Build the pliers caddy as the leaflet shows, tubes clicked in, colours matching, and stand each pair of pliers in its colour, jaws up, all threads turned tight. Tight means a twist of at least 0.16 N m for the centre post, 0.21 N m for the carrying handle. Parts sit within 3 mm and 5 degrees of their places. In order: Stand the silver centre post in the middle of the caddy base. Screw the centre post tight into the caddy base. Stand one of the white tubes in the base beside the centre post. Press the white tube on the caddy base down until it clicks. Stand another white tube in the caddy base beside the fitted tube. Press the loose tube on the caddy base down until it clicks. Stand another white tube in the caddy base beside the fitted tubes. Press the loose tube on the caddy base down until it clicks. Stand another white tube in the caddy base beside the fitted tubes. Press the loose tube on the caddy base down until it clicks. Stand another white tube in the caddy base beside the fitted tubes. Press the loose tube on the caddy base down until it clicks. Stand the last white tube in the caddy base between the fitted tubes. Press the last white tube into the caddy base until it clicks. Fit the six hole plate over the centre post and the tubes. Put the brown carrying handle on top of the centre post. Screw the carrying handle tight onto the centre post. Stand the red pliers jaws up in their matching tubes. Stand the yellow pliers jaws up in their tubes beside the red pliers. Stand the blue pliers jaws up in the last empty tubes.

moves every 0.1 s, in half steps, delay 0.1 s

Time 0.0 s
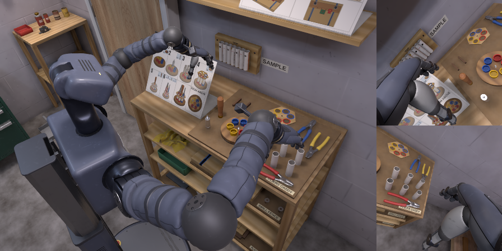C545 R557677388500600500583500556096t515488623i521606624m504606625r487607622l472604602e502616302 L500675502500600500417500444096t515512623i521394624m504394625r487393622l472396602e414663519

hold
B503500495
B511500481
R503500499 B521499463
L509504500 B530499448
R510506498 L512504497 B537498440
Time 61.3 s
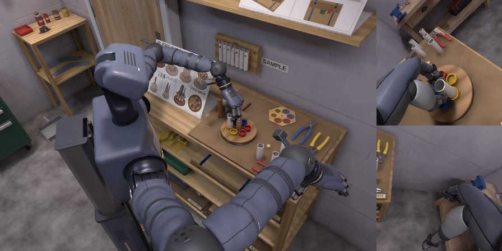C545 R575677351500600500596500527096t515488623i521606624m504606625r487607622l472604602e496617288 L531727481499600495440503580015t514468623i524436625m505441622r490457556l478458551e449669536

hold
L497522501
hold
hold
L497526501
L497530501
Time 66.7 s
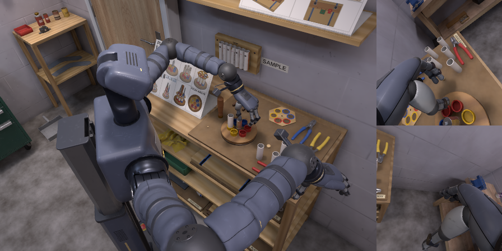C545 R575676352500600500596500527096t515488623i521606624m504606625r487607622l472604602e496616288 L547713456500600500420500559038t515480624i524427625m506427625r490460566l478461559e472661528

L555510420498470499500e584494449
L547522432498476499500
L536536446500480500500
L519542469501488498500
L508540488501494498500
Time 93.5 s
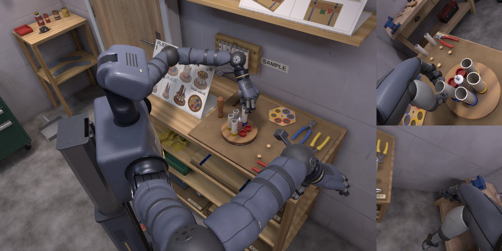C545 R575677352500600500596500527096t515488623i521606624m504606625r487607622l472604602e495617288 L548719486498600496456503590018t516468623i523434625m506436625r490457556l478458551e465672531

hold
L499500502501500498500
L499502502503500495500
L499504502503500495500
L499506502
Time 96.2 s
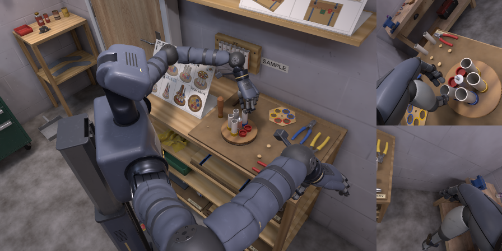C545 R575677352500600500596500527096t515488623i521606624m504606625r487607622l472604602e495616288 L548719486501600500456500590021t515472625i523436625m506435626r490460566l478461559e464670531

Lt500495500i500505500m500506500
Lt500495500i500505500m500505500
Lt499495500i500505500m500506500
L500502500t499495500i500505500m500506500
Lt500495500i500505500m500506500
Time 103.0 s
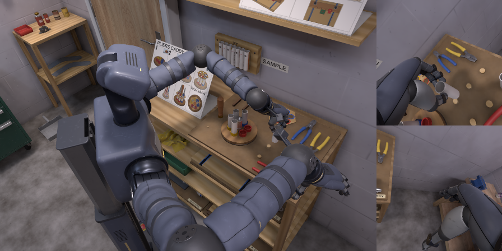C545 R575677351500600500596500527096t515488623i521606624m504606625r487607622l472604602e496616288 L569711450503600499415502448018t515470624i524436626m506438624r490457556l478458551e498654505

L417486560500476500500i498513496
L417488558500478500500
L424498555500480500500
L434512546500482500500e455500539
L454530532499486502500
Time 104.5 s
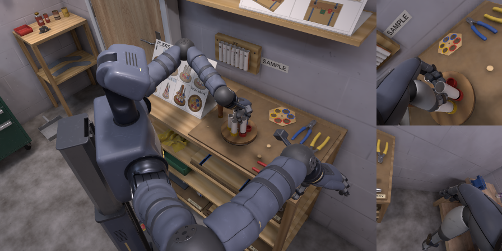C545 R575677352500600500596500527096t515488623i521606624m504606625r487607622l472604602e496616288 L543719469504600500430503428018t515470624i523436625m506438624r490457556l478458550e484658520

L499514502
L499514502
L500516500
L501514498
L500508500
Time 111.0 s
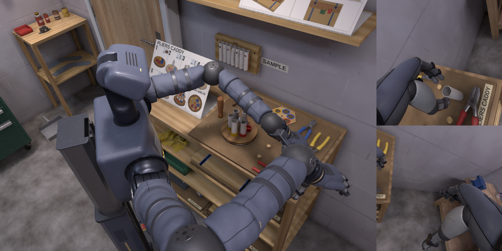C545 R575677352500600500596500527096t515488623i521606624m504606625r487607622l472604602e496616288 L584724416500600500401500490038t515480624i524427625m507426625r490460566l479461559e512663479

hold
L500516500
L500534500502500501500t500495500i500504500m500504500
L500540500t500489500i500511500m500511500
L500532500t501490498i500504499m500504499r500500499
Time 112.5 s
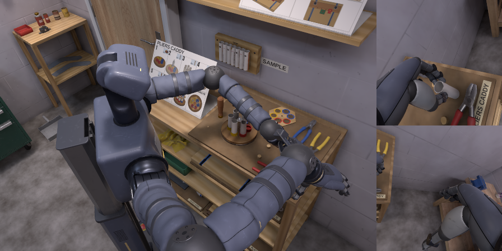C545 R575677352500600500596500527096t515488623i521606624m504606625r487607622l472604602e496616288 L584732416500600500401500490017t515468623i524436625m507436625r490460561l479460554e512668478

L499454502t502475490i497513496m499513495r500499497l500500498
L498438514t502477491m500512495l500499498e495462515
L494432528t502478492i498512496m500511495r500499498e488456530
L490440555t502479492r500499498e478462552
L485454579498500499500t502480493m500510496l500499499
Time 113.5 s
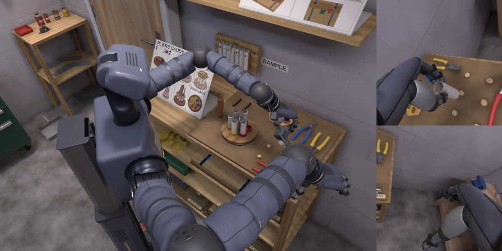C545 R575677352500600500596500527096t515488623i521606624m504606625r487607622l472604602e496616288 L577709446501600499401501489018t515469624i524436625m506436625r490457556l478458551e496655507

L437490587
L428494583t502475490e416496571
L421498575
L423508565500500500500
L432518556498500499500t502476491
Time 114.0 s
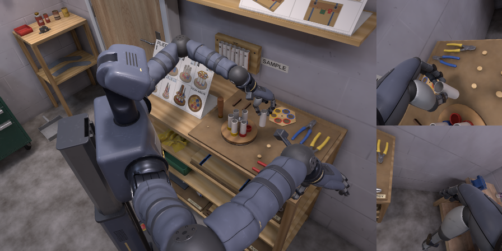C545 R575677352500600500596500527096t515488623i521606624m504606625r487607622l472604602e495616288 L559707469503600498401503489017t515469623i524436625m506436625r490457556l478458551e473656527

L453536540
L474548523
L491548509
L498538504t503477492i497512496m499511496e500508500
L500522500
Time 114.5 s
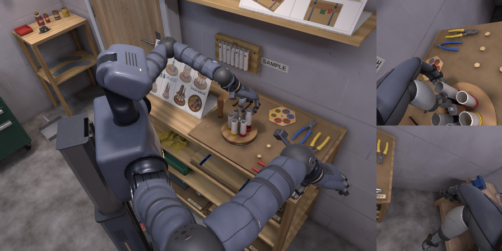C545 R575677352500600500596500527096t515488623i521606624m504606625r487607622l472604602e495616288 L550719477503600497401503489017t515469624i524436625m506436625r490457556l478458551e465661531

hold
Lt502478492m500511495
hold
L500500500
L501502498504500500500
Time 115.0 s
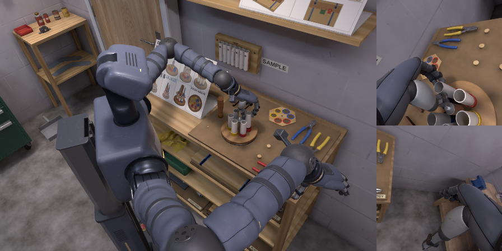C545 R575677352500600500596500527096t515488623i521606624m504606625r487607622l472604602e495616288 L550719477503600497401503489018t515469624i523436625m506436625r490457556l478458551e465661531

L502504496507500499500
L502506496504500500500
L501508498
L501510503
L499514502
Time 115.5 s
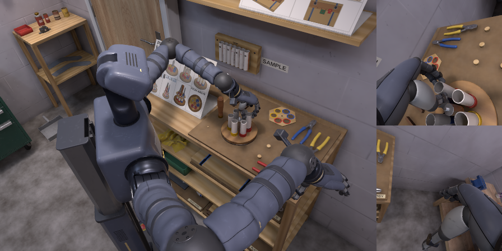C545 R575677351500600500596500527096t515488623i521606624m504606625r487607622l472604602e495616288 L550721476503600501401504489018t515469624i523436625m506436625r490457556l478458551e467662530

L500516500
L500514500
L500508500
hold
hold
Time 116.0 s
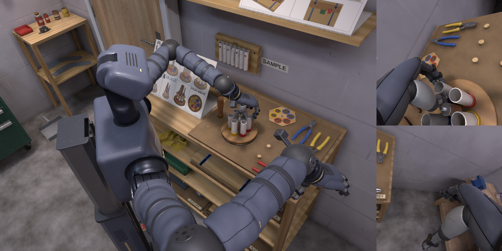C545 R575677352500600500596500527096t515488623i521606624m504606625r487607622l472604602e495616288 L550724476504600501401504489018t515469624i523436625m506436625r490457556l478458551e467663530

hold
Lt500488497i499506498m500505498
Lt500499500i500501500m500501500
Lt500501500i500498500m500499500
Lt500502500i500497500m500497500
Lt500503500i500496500m500496500
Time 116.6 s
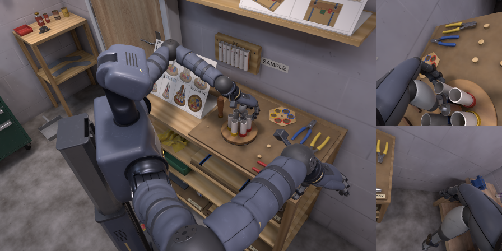C545 R575677352500600500596500527096t515488623i521606624m504606625r487607622l472604602e495616288 L550724476504600501401504489022t515471624i523435625m506435625r490457556l478458551e467663530

hold
Lt500503500i500499500r500501501l500501501
Li500499500r500501502
L500494500r500502506l501502505
L502484501500500504500m501499500r500501504l501501504
L502478501r500503504l501501506
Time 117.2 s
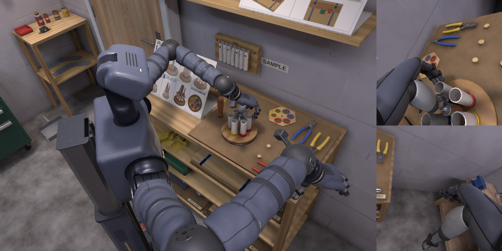C545 R575677352500600500596500527096t515488623i521606624m504606625r487607622l472604602e495616288 L550723476503600501401503489029t515475624i523431625m506432625r490459560l478460554e467662530

L503478499498500504500r500502503
L502484501498500504500t500495500i500505500m500505500r500500505l500501504
L502490501
L500496500i500505500m500505500
Lt500496500i500505500m500505500
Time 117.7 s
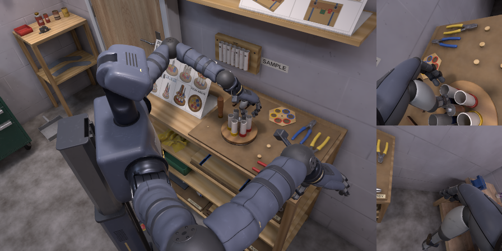C545 R575677352500600500596500527096t515488623i521606624m504606625r487607622l472604602e495616288 L551719477500600500401500489021t515471624i523435625m506435625r490460566l478461560e468661530

Li500505500m500505500
Lt500497500i500505500m500505500
Lt500496500i500505500m500505500
Lt500496500i500505500m500505500
L500504500t500496500i500506500m500505500
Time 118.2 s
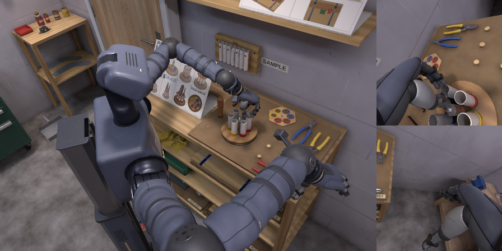C545 R575677352500600500596500527096t515488623i521606624m504606625r487607622l472604602e495616288 L551719476500600500401500489008t515466624i523442626m506443625r490460566l478461560e468661530

L500506500t500496500i500506500m500505500
L500508500t500496500m500505500
L499514502t500496500m500503500
L497522501t500496500i500501500
L497528501t500499500
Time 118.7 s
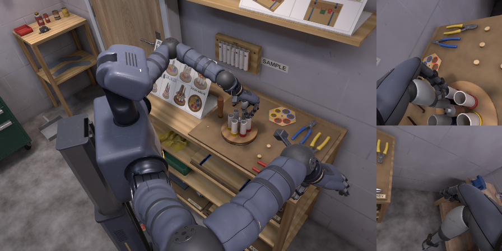C545 R575677351500600500596500527096t515488623i521606624m504606625r487607622l472604602e495616288 L551720476501600500401501489000t515461625i523450625m506450625r490460566l478461560e468661530

L495536502t500495498i500501499m500501499r500500499l500500499
L496542503m500501500r500500497l501500497
L496544505
L492544503t501495499r500500497l501500497
Ll500499498
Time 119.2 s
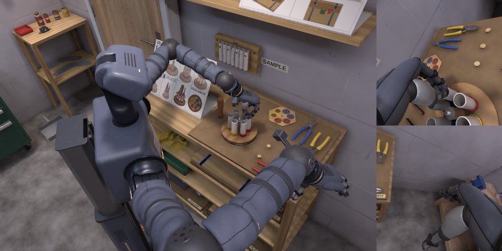C545 R575676351500600500596500527096t515488623i521606624m504606625r487607622l472604602e496616288 L552720476503600500401503489000t515461624i523453624m506453623r491460563l479461557e468662530

Lr499499498
Ll500499499
L490536502
L490524502
L492512503t501496499i500499501m500498501e504492497
L493500501t500501499i501494501m500494501r500500502l500500502
L495488502t500506500i501490501m500490501r500501503
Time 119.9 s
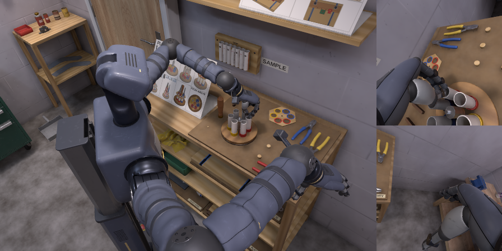C545 R575677351500600500596500527096t515488623i521606624m504606625r487607622l472604602e496616288 L551720477501600500401501489000t515460624i523450625m506450625r490459561l479460555e468661530

L503474504t500508500i501490500m500489501r500502503
L513468506500502500500i500492500r500501503l500500502
L522474510500504500500
L519484511500504500500
L510494507t500501500l501501501
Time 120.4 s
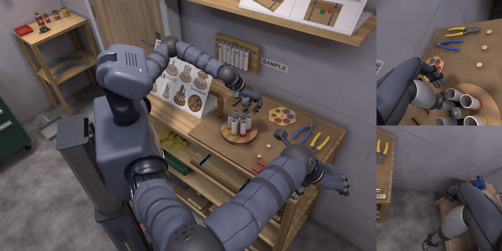C545 R575676351500600500596500527096t515488623i521606624m504606625r487607622l472604602e495616288 L554714478500600500400500491014t515467624i524438625m506438626r490460566l478460558e468658529

hold
hold
hold
Lt500501501i500498501m500501499
Lt500510502i499487503m499507494
Lt499526502i496472502m499518476
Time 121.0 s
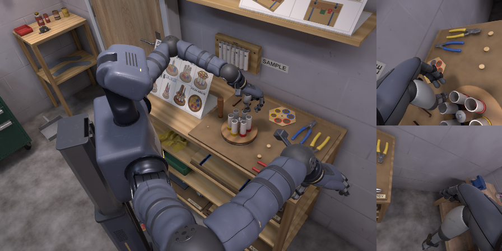C545 R575677352500600500596500527096t515488623i521606624m504606625r487607622l472604602e495616288 L555714479500600500400500492019t515471625i524434627m506441624r490460566l479461559e468658529

Lt500537499i493464498m500517461
Lt500533497i493471496m501509463
Lt501520496i495484496m501500476
Lm500499488
Lt500503499m500500495
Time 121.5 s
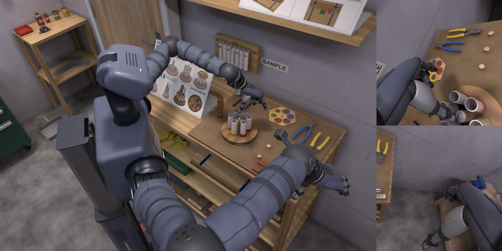C545 R575677352500600500596500527096t515488623i521606624m504606625r487607622l472604602e495616288 L555714479500600500400500492070t515511623i516395624m506456577r490460566l479461559e468658529

Lm500500498
hold
L509504504500502500500t500487501i500507501
L528510515500506500500t500483500i499512501
L551518528500510500500t500485498i500512501
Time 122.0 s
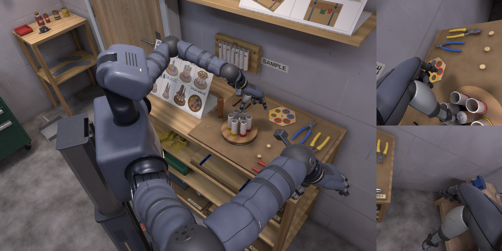C545 R575677351500600500596500527096t515488623i521606624m504606625r487607622l472604602e495616288 L557715480500600500400500494057t515501624i515403626m506456575r490460566l479461559e469659529

L572524540500514500500t500489492i500508498
L584530546500518500500t500495493i500509489e544510477
L588530548500518500500t500498495i500510485
L590528549501516498500t500496492i500503493
L590530549501518498500t500496495i500501498
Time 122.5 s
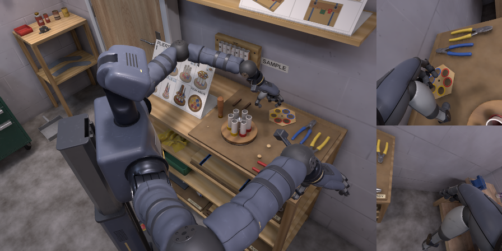C545 R575677352500600500596500527096t515488623i521606624m504606625r487607622l472604602e495617288 L582723493499600500401499510037t516489613i515418614m506456575r490460566l479461559e481663522

L584534548501516498500t500495497i500502501m500500499r500499499
L574538541501514498500t500499498i500502496m500500499r500499500
L554550530501510498500t500498499i500501500
L528566515501506498500t500495499i501504500m500500498r500500498l500500498
L510572507t500501499i500500498m500500501r500500501l500500501e518536475
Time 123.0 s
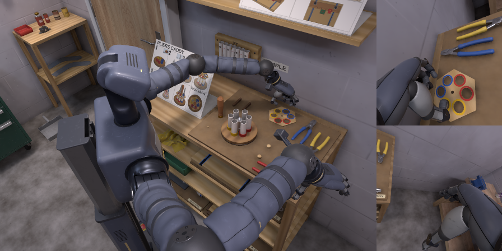C545 R575677351500600500596500527096t515488623i521606624m504606625r487607622l472604602e495617288 L596737501499600500402499520029t515484610i516422613m506456573r490460565l479461558e494675509

L501560503t500500501i500502498m500500501r500500501l500500501
L500540500t500497500i500504498m500500498r500499498l500500498
L501520498t500502499i500498499m500500501r500500501l501500500
Lm500500501r500500501l500500501
L500498500
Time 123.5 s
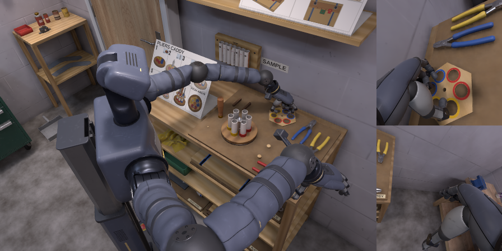C545 R575677352500600500596500527096t515488623i521606624m504606625r487607622l472604602e495616288 L597744501500600500402500520032t515485609i515421610m506456574r490460566l479461559e496679507

hold
hold
L500516500
L500532500
L500538500
L499532502
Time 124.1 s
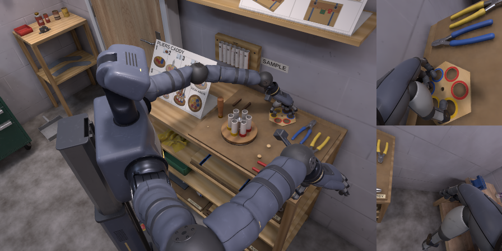C545 R575677352500600500596500527096t515488623i521606624m504606625r487607622l472604602e495616288 L596748501500600500402500520034t515487609i515419610m506456574r490460566l478461560e496683505

L500518500
hold
Lt501494498i501505498
hold
hold
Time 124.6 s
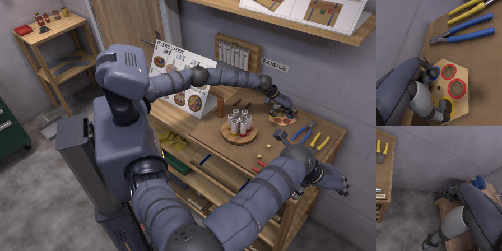C545 R575677351500600500596500527096t515488623i521606624m504606625r487607622l472604602e496616288 L597751501500600500402500520031t516485608i516421608m506456574r490460566l478461560e497684504

Lt500499501i500501501m500500499r500500499l501500499
Lt500496500i500504500m500500497r500500497l501500497
hold
L497508501499500502500m500500497r500500497l501500497
Lm500500497r500500497l501500497
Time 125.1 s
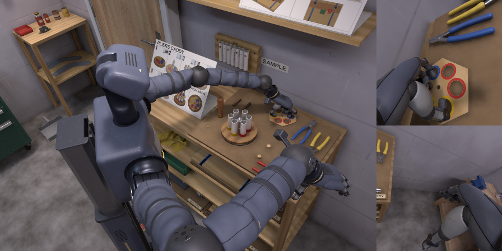C545 R575677351500600500596500527096t515488623i521606624m504606625r487607622l472604602e496616288 L597751501500600500402500520030t516484607i516422608m506456572r490460564l479461557e497684504

Lm500500497r500500497
hold
Lm500500497r500500497l500500498
L498494499
L495472497m500500497r500499497l500499498
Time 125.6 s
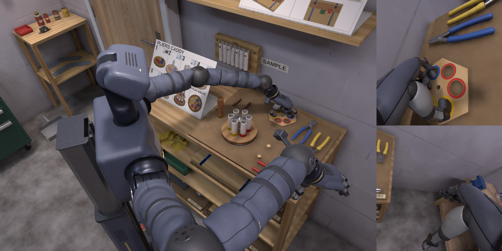C545 R575677351500600500596500527096t515488623i521606624m504606625r487607622l472604602e495616288 L597751501500600500402500520030t516484607i516422608m506456567r490460559l479461553e497683504

L491446491500494500500
L480428482500486500500i500504499m500499497l500499499e475442544
L467420467500478500500r499499499l500499499e465428547
L451424453500470500500e464428545
L444428445499466502500e465436537
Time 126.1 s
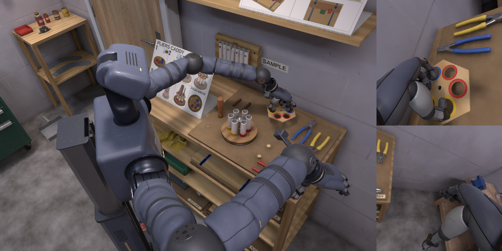C545 R575677352500600500596500527096t515488623i521606624m504606625r487607622l472604602e496616288 L588731493500600500400500501029t516483608i516423609m506455563r490458557l478459551e489668515

L441430442499462502500t500496499r500499499l500499499e471442524
L439430443499460502500e477446516
L427438448499456502500e481456511
L416450458499454502500e479464512
L405464471499450502500e476470513
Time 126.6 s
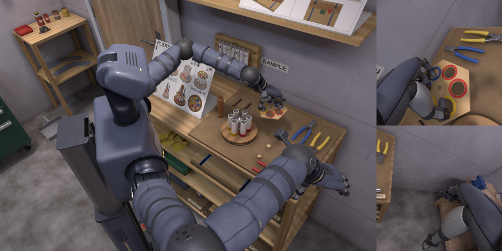C545 R575677351500600500596500527096t515488623i521606624m504606625r487607622l472604602e496616288 L571716481500600500406500467029t516483608i516423609m506455563r490458556l478458551e482655521

L398478483499450502500
L396490491499450502500
L404506497499454502500
L419520499500462504500e490500507
L443532500500474504500
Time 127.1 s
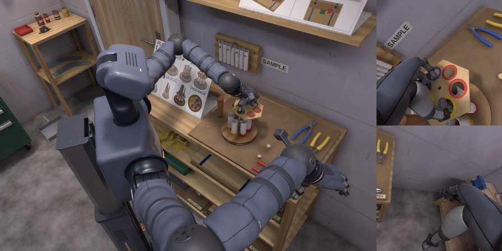C545 R575676352500600500596500527096t515488623i521606624m504606625r487607622l472604602e495616288 L545715479501600500428501431029t516483608i516423609m506455563r490458556l478458551e476653524

L470540499501486503500
L487536499499494502500
hold
L500502500499500502500
hold
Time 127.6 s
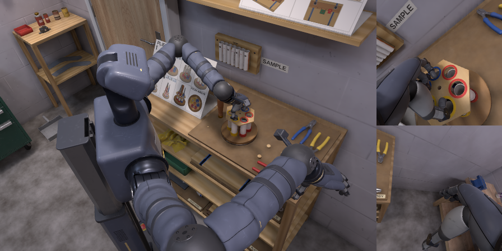C545 R575677352500600500596500527096t515488623i521606624m504606625r487607622l472604602e495616288 L541721479500600500433500426029t516483608i516423609m506455563r490458556l478458551e477656525

hold
L500502500499500497500
L498502499497502496500
L498502499497502496500
L498500499496502494500
